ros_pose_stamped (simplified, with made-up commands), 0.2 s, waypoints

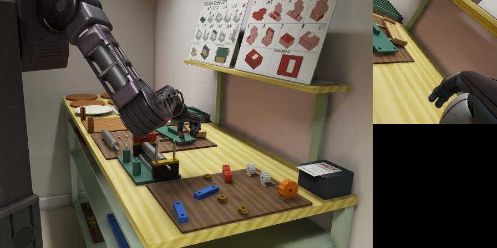R 425 -283 130, 20 0 -98, 96 -19 20, 37, tips 12 15 105, 20 64 105, 5 64 105, -8 34 55, -18 33 49. Base. Camera -577 -860 486, 83 49 -26, 51 -86 3
pose: {position: {x: 0.4252, y: -0.2826, z: 0.1296}, orientation: {x: 0.767, y: 0.633, z: 0.080, w: 0.065}}
gripper: {position: 0.0367}
thumb: {thumb_x: 0.0124, thumb_y: 0.0149, thumb_z: 0.1046}
index: {index_x: 0.0198, index_y: 0.0642, index_z: 0.1055}
middle: {middle_x: 0.0051, middle_y: 0.0641, middle_z: 0.1051}
ring: {ring_x: -0.0084, ring_y: 0.0342, ring_z: 0.0554}
little: {little_x: -0.0177, little_y: 0.0333, little_z: 0.0495}
base: {forward: 0.0000, left: 0.0000, turn_left: 0.000}

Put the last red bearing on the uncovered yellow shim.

pose: {position: {x: 0.4224, y: -0.3379, z: 0.1125}, orientation: {x: 0.851, y: 0.511, z: 0.112, w: 0.028}}
gripper: {position: 0.0366}
thumb: {thumb_x: 0.0124, thumb_y: 0.0145, thumb_z: 0.1046}
index: {index_x: 0.0198, index_y: 0.0645, index_z: 0.1055}
middle: {middle_x: 0.0050, middle_y: 0.0645, middle_z: 0.1051}
ring: {ring_x: -0.0084, ring_y: 0.0344, ring_z: 0.0554}
little: {little_x: -0.0179, little_y: 0.0333, little_z: 0.0493}
base: {forward: 0.0000, left: 0.0002, turn_left: 0.000}
